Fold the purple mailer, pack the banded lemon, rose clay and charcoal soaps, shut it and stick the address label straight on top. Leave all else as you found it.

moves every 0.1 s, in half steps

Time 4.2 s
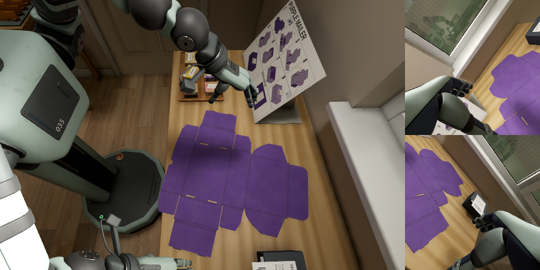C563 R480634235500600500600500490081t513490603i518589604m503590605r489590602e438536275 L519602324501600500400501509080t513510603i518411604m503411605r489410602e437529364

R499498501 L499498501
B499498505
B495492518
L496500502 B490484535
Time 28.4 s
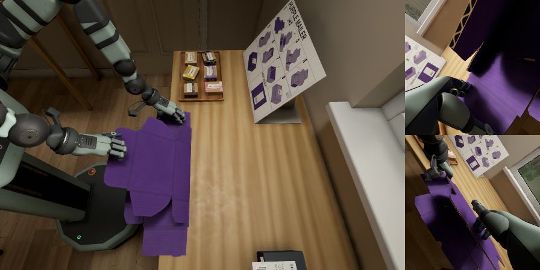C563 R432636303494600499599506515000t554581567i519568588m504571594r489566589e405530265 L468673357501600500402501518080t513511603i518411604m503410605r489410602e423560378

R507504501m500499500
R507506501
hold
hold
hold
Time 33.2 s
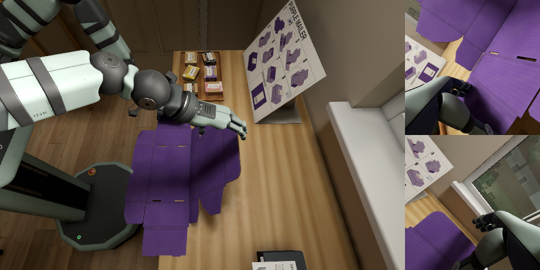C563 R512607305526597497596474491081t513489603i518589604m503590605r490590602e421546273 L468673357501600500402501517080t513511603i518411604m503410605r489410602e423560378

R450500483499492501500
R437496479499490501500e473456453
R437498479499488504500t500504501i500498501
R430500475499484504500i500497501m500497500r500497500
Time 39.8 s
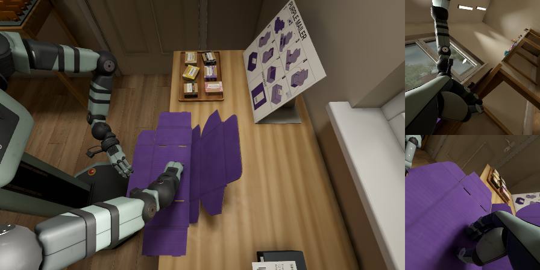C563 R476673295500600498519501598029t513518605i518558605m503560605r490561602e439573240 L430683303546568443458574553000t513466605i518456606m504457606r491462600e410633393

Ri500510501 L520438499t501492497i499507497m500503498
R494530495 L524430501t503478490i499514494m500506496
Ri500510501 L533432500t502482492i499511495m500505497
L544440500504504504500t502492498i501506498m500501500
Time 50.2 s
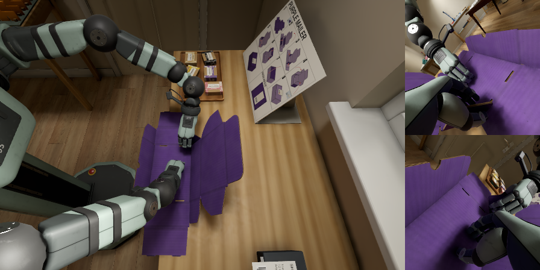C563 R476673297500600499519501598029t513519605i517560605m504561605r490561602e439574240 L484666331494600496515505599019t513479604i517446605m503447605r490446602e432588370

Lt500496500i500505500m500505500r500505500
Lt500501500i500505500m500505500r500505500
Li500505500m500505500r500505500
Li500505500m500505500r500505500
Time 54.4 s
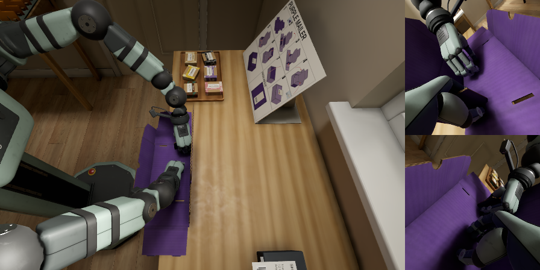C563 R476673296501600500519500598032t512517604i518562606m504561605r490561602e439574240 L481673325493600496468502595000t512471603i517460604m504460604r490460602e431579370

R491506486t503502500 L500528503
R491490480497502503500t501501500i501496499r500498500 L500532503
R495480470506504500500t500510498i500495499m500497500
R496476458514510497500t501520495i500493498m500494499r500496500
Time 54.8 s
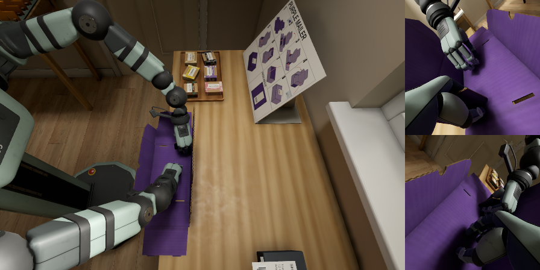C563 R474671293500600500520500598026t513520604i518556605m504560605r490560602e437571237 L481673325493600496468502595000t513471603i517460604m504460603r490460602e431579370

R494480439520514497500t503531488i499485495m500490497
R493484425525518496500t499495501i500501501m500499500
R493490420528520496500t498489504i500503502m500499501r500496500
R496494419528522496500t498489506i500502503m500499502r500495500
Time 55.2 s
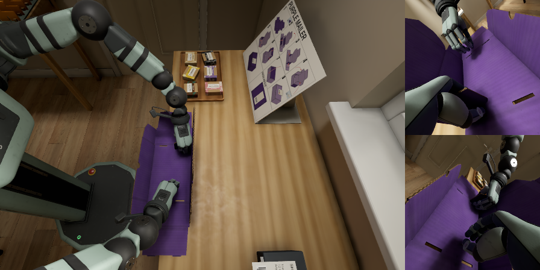C563 R472667279504598517532482593011t513530602i517552604m504555604r490556602e431572218 L481673325493600496468501595000t513471603i517460604m504460603r490460602e431579370

R499498422530522495500t499498502i500498501m500497501r500495500
R502502431527520495500t500503500i500496500m500496500r500495500
R505504445523516496500t500504500i500496500m500495500r500495500
R511506453521514498500t500504499i500497499m500499499
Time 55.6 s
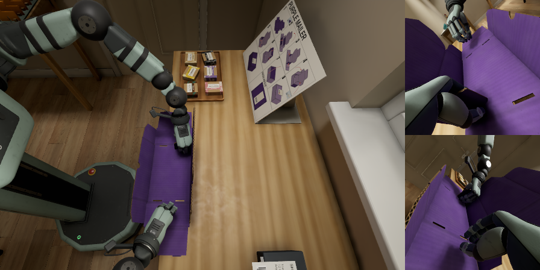C563 R472667265512593534544464582008t513530604i517549605m504551605r490550602e423579202 L481673325493600496468501595000t513471603i517460604m504460603r490460602e431579370

R513506457521514498500t501514495i500492497m500497498e468544456
R518506451523516496500t500501500i500497500m500498500r500498500e468550459
R529506440527520495500t500500501i500498501m500497501r500495500e472554468
R543506439524518495500t500498502i500498501m500497501e485554481
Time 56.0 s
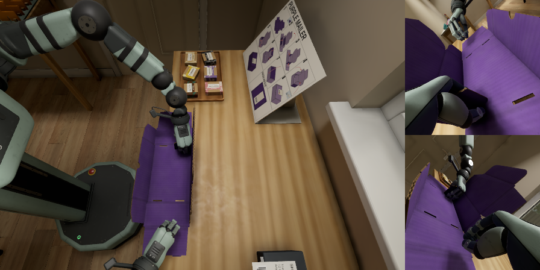C563 R475667254520586548552450569000t513534603i518545605m504548605r490546602e416589194 L481673325493600496468501595000t513471603i517460604m504460603r490460602e431580370

R561508453516510498500t500502501i500496500m500496500r500496500
R583510479506504500500t500503500i500497500m500495500
R599512508t501505498i500496498m500499499
R586510540t502518492i499488495m500495497
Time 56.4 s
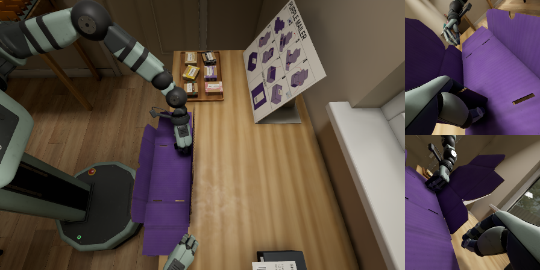C563 R491669248523582552554444563000t512535604i518543606m504543605r490542602e421599199 L481673325492600496468501595000t513471603i517460604m504460603r490460602e431579370

R549504568t503522490i498486494m500495497
R508498565t502513495i499491496m500497499
R470494535t501501500i498497499m500500501
R445496509i497501500
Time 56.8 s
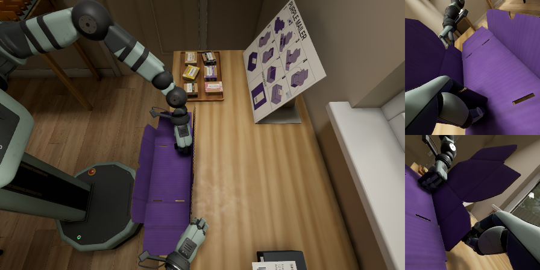C563 R494668259523582552554445563000t511541602i519540605m503544605r490542602e425598204 L481673325492600496468501595000t513472603i517460604m504460603r490460602e431579370

R429500502t501498500i499500500
R425506509
R430512522e477490472
R442514541t501500500i500499500e490498488
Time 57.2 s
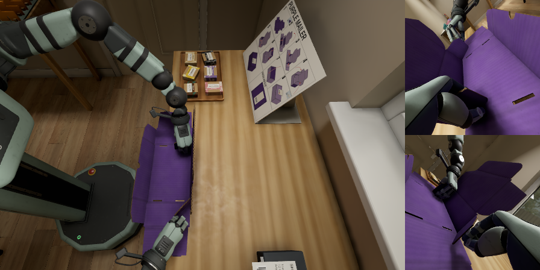C563 R479669261523582552554444563000t511538603i518541605m503544605r490542602e420594198 L481673325492600496468501595000t513472603i517460604m504460603r490460602e431579370

R457512558
R478508570
R500506576501500501500
R521506574i501500500
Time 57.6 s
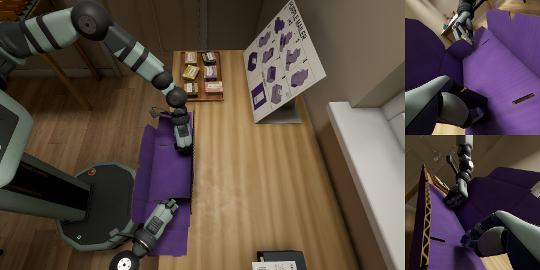C563 R473671275523582552554444563000t510538603i518541605m503543605r490542602e424595201 L481673325492600496468501595000t513471603i517460604m504460603r490460602e431579370

R536506567
R535504550t501500499
R521502525i500501500
hold
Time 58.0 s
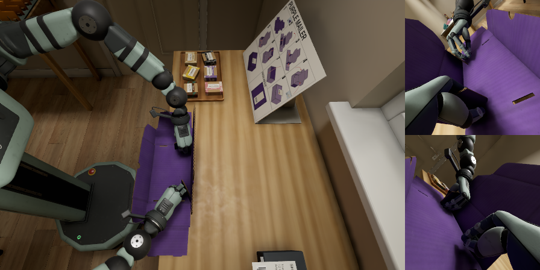C563 R479671285523582553554444563000t511538602i519541605m503543605r490541602e429596209 L481673325492600496468501595000t513471603i517460604m504460603r490460602e431579370

R503502500i500501500
hold
Rt500501500
R504502501
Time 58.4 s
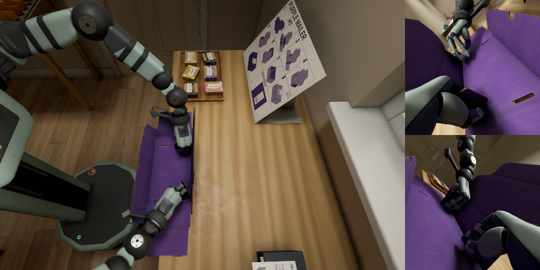C563 R479671285523582553554444563000t510537602i519539605m503543605r490541602e429596209 L481673325492600496468501595000t513471603i517460604m504460603r490460602e431579370

R507504501
hold
R506504503
R504504501t500500499
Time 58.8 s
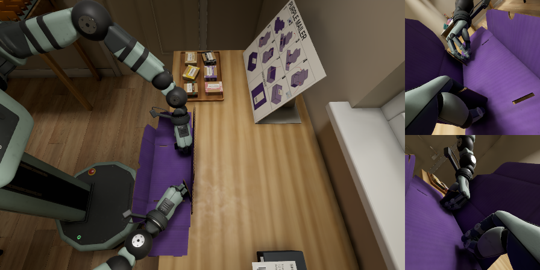C563 R480671285523582553554444563000t510537602i519539605m503543605r490541602e429597209 L481673325492600496468501595000t513471603i517460604m504460603r490460602e431579370

hold
hold
R489500471
R478500441500498500500i501503501
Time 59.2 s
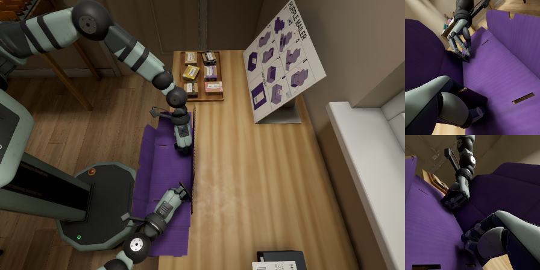C563 R478671281523582552554444563000t510536602i519539605m503543605r490542602e428596208 L481673325492600496468501595000t513471603i517460604m504460603r490460602e431579370

R486500424
R500500424500496500500
R498498424499492501500
R488496428497486500500
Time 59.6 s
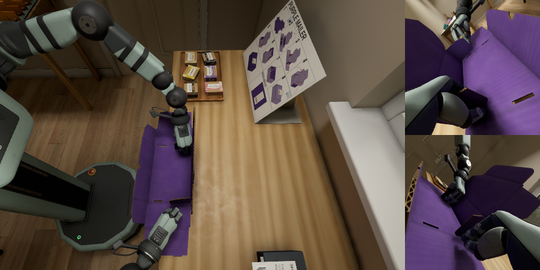C563 R475671264521582553551444565000t510536602i519540605m503543605r490542602e422594200 L481673325492600496468501595000t513471603i517460604m504460603r490460602e431579370

R480494443497480500500e475490471
R475494460497476500500e481492479
R472494468497476500500
R469494468497476500500t500501501
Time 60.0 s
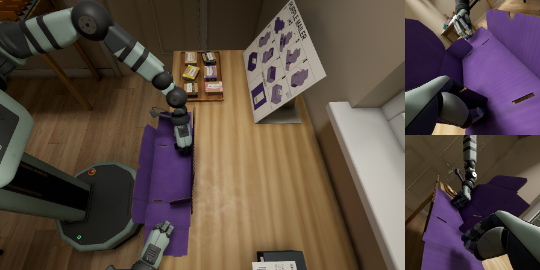C563 R469669255512583555540445574000t510536602i519540605m503543605r490542602e417592195 L481673325492600496468501595000t513471603i517460604m504460603r490460602e431579370

R452496466496472502500i500501501
R430500464496468502500
R410502470497472500500t500501500
R397504478497478500500
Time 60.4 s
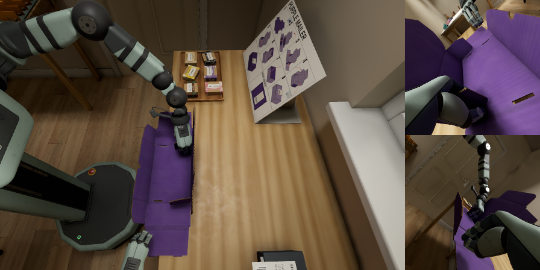C563 R452669249501584554524447582000t510537603i519542605m503543605r490542602e413588192 L481673325492600496468501595000t513471603i517460604m504460603r490460602e431579370

R397506496499488501500i500499500
R407508517i499499500
R439522544
R476532563
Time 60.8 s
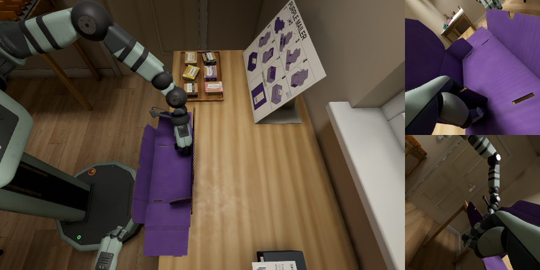C563 R435672254499584554521447582000t510537603i519542605m503543605r490542602e410584190 L481673325492600496468501595000t513471603i517460604m504460603r490460602e431580370

R511520549
R539498520
R561480505 L497534506
R571474506
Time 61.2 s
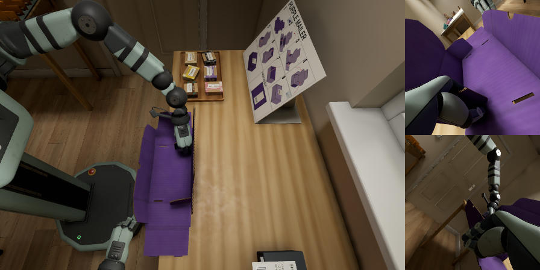C563 R444671258499584554521448583000t510537603i519542605m503543605r490542602e415586193 L481673325493600496468501595000t513471603i517460604m504460603r490460602e431580370

R571476518t500501500 L497532506
R565482533
R557488551e526508525
R544494564
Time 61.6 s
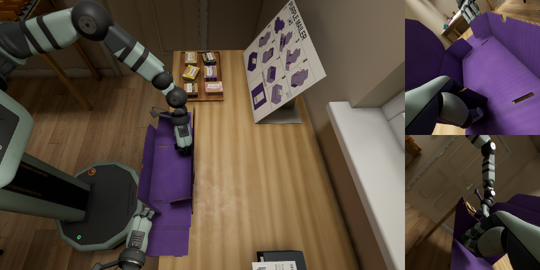C563 R456667266499584554521448583000t510537603i519542605m503543605r490542602e420586198 L481673325492600496468501595000t513471603i517460604m504460603r490460602e431580370

R523500571
R507504575i500498499
R485512571
R472516565
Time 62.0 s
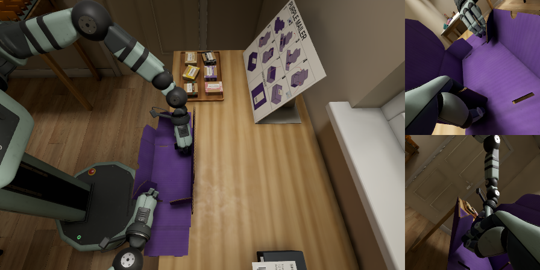C563 R456668280499584554521448583000t510537603i519539604m503544605r490542602e426587205 L481673325492600496468501595000t513471603i517460604m504460603r490460602e431580370

R477514539
hold
hold
hold
R501502501
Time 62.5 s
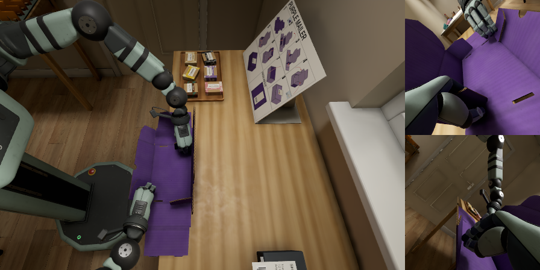C563 R454669283499584554521448583000t510537603i519541605m503544605r490542602e428588207 L481673325492600496468501595000t513471603i517460604m504460603r490460602e431580370

hold
R500502503
hold
hold
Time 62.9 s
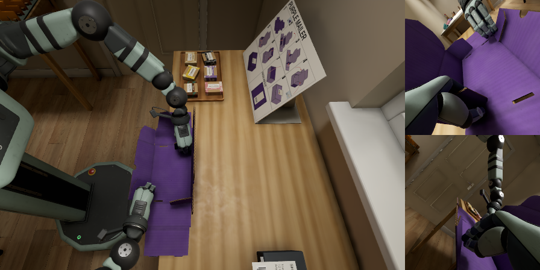C563 R454669283499584554521448583000t510537603i519541605m503544605r490542602e428588207 L481673325492600496468501595000t513471603i517460604m504460603r490460602e431580370

hold
R522476482503500500500
R537454461504500498500
R525464438
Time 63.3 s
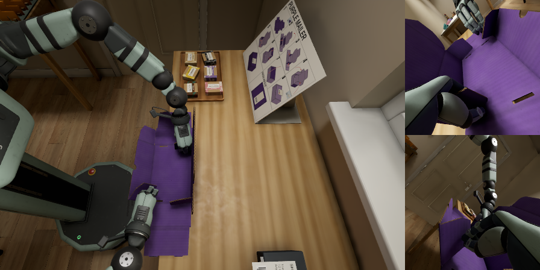C563 R458663278500583555520446582000t510537603i519541605m503544605r490542602e426586205 L481673325492600496468501595000t513471603i517460604m504460603r490460602e431580370

R501492429503502500500
R494506431504506501500t500499500i500501501m500500499r499501500
R497508442507510504500t500496501i500503501m500501500r499503500
R501504455512518508500t499491501i500508501m500506500r500508500
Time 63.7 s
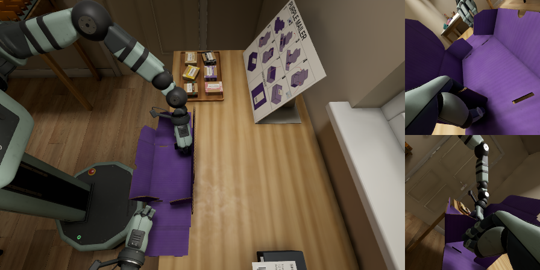C563 R457664264502581559526443578000t510535603i519543606m503545605r489544602e419586197 L481673325492600496468501595000t513471603i517460604m504460603r490460602e431580370

R503504465514524511500t499494501i499506501m500502500r500504500
R505504472517526511500t500494501i499507500m500505500r500505500
R504506476519528512500t501498500i499502499m500501500r500501500
R504506476519528512500t502496500i500504499m500505500r500505500
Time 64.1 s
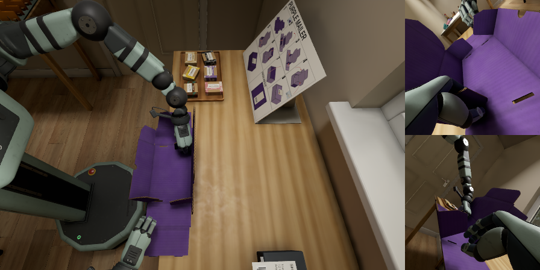C563 R457664258508573568545437563007t510529604i518549605m503549605r489549602e412592190 L481673325492600496468501595000t513471603i517460604m504460603r490460602e431580370

R504504476520528511500t502493500i500507500m500507500r500507500
R502504474519528509500t501491500i500509500m500509500r500509500
R499508472519528512500t501499500i500501500m500501500r500501500
R495510468519528512500t500498500i500502500m500502500r500502500
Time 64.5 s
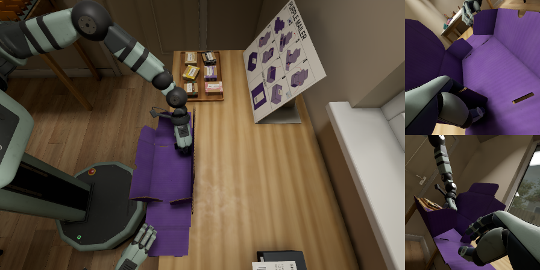C563 R457665252517564575561433543020t512523604i518555605m503555605r489556602e406598186 L481673325492600496468501595000t513471603i517460604m504460603r490460602e431580370

R490516464520530514500t501498500i500502500m500502500r500502500
R485520464522532512500t501494500i499506500m500506500r500506500
R481524465522532512500t501499500i499501500m500501500r500502500
R476528467522532512500t500497500i500503500m500503500r500503500e476540496
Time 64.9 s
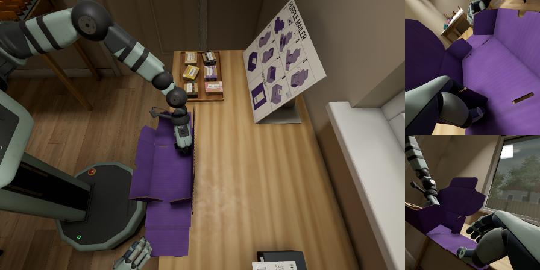C563 R453669244530554579574434517027t513520604i517559605m503559605r489560602e400605184 L481673325492600496468501595000t513471603i517460604m504460603r490460602e431580370

R472530468522532512500e470544497
R466534466523532513500t500494500i500506500m500506500r500505500e466548498
R464538466523530513500t500498500i500501500m500501500r500501500e466550501
R462540470520530514500t500496500i500504500m500504500r500504500e466550504
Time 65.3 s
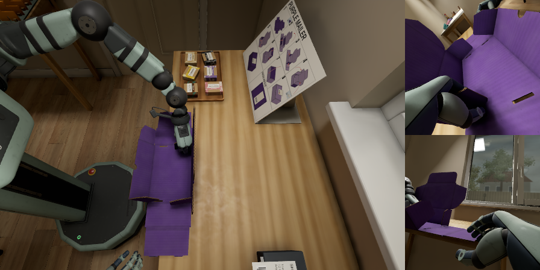C563 R446675237543545578580441489034t512516604i518563605m503563605r489563602e393615184 L481673325492600496468501595000t513471603i517460604m504460603r490460602e431580370

R465538476519528512500t500494500i500506500m500506500r500506500e461546504
R475526482512520508500t500491500i500509500m500509500r500509500e463532501
R488514492t500489500i500510500m500510500r500511500
R500504500501502501500
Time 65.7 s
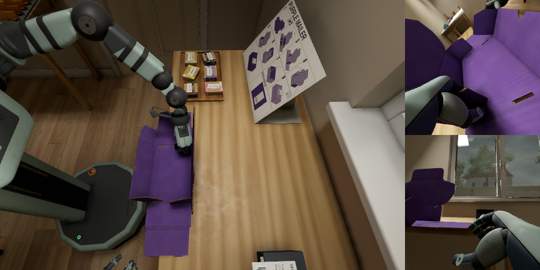C563 R441679233551541576580445476054t512506604i518573606m503573605r489574602e387622184 L481673325492600496468501595000t513471603i517460604m504460603r490460602e431580370

Ri500504500
hold
R504508504499500499500
R512534514496498496500t500497500i500503500m500503500r500503500
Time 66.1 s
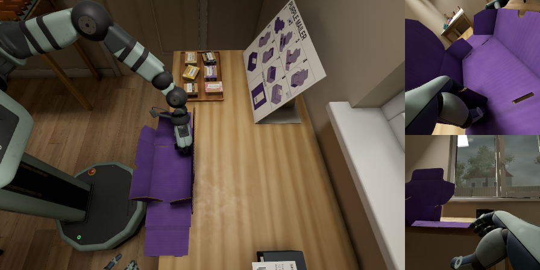C563 R442680233551541576580445476059t512503604i518575606m503575605r489576602e387623185 L481673325492600496468501595000t513471603i517460604m504460603r490460602e431580370

R521556525494496495500t500499500i500501500m500502500r500501500e501558531
R531550534494498495500t500496500i500504500m500504500r500504500e498554531
R535532539497500497500t500499500i500501500m500501500r500501500e496538524
R537518540t500496500i500504500m500504500r500504500e499524516
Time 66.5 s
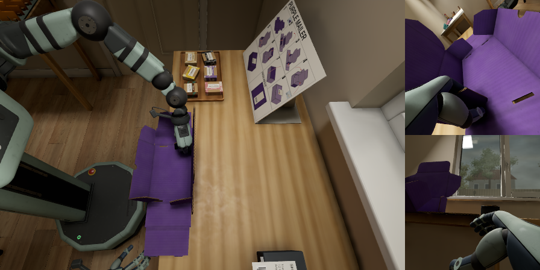C563 R448689240551541576578441479066t512500604i518578606m503578605r489579602e387633191 L481673325492600496468501595000t513471603i517460604m504460603r490460602e431580370

R532500536t500495500i500505500m501505500r500504500e502508504
R521466525e504478484
R512436514e502450469
R509428514m500501500e498444468
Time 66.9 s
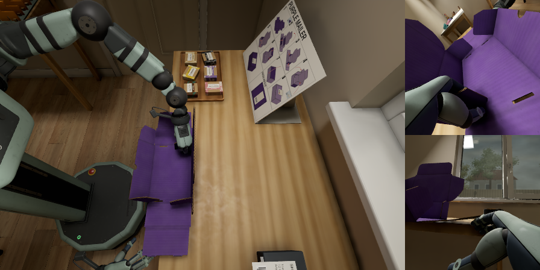C563 R451681245551541575578441479075t512495604i518583606m504583605r489583602e387629189 L481673325492600496468501595000t513471603i517460604m504460603r490460602e431580370

R509432522 L496534504
R511434535
R510440542
R510452542i500501499
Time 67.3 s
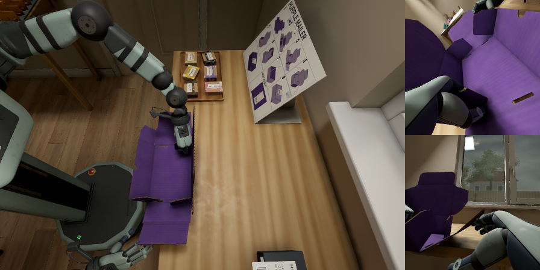C563 R453668252551541575578441479075t512495604i517583606m504583605r489583602e387621184 L481673325493600496468501595000t513471603i517460604m504460603r490460602e431580370

R507466539t501499500i500502499m500502500r500502500
R505480535t501498500i501503499r500503500
R504490528t500499500m500501500r500501500
R504494525t500497499i501505499m500504500r500504500
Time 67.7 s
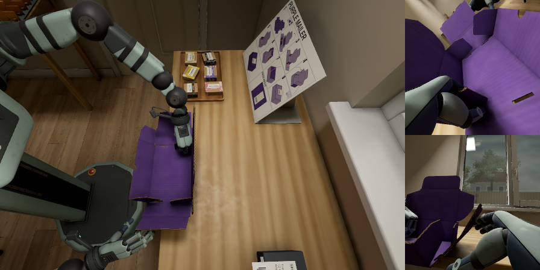C563 R453664258551541575578441479079t513494604i517586605m504585605r489585603e389620185 L481673325492600496468501595000t513471603i517460604m504460603r490460602e431580370

R501494523t500499500i501502500m500501500r500501500
R499496521t500497499i501504499m500504500r500504500
R501496520t500497500i501503499
R502496524
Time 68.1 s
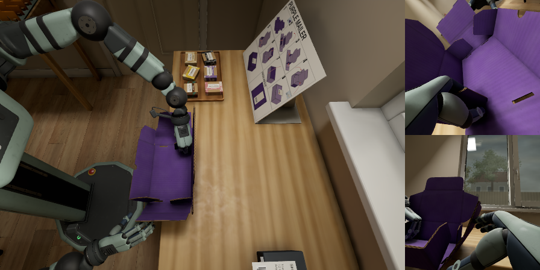C563 R453662262551541575578441479081t513490603i517590603m504589605r489590603e390622186 L481673325493600496468501595000t513471603i517460604m504460603r490460602e431580370

R501494528
R501494537500502497500
R503492544501504493500i501498500
R501492548502508489500i501496501e511550532
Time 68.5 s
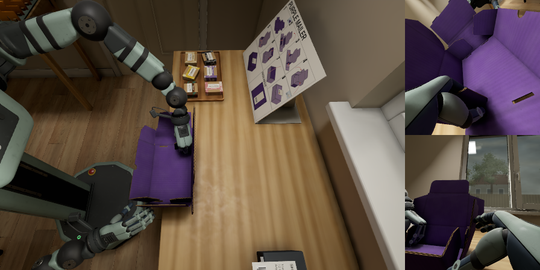C563 R453660270554538575575439477081t513489603i518591603m504589605r489590602e392626189 L481673325492600496468501595000t513471603i517460604m504460603r490460602e431580370

R503492544502508489500i501494502
R505492530503506491500i501493503
R509490514i500492503
R510492507499500499500i500493502
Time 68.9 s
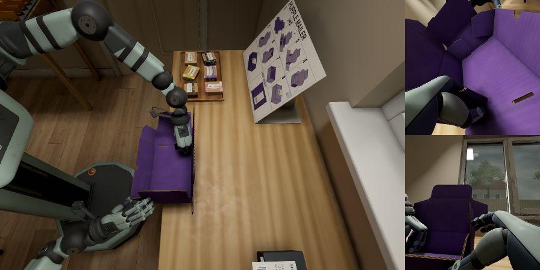C563 R453658275559534573571435473081t512489603i518583606m504589605r489590603e394633194 L481673325493600496468501595000t513471603i517460604m504460603r490460602e431580370

R510492504t500502501i500493501m500499500r501498500
R513492504497498500500i500496501r501499500
R516492504t500505502i500496502m500496500r500496500
R517494502m500499500r500500499
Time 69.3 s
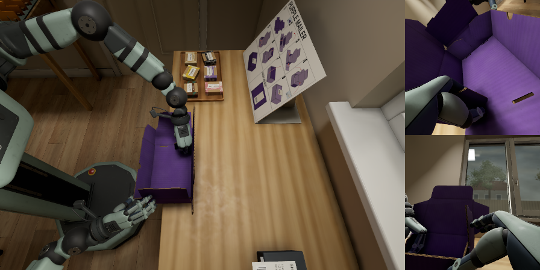C563 R455656275559535573571434475079t512491604i517578607m504587605r490587603e395632193 L481673325493600496468501595000t513471603i517460604m504460603r490460602e431580370

R516496504497498500500t501516503i500494500m500496500r500497500
R517494505496496499500t501529503i500488500m500493501r500494500
R517494508494494500500t501533501i500487499m500491501
R514498511487492502500t501519501i500495499m500496501
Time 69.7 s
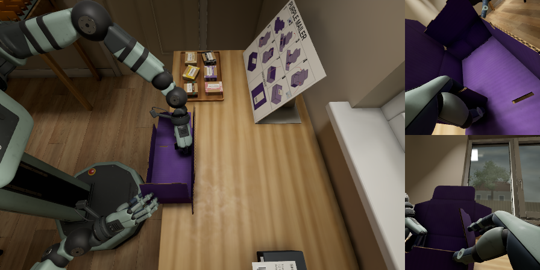C563 R458655276556537574572433479046t513515607i517567608m504580606r490581602e396629192 L481673325493600496468501595000t513471603i517460604m504460603r490460602e431580370

R512498511483490501500t500506500i500499498m500497500r500496500
R510498515479488499500t500497500i500501498m500500499r500495500
R510498518477486501500t500491499i501504498m500501499
R509500522475482504500t500490498r500496500
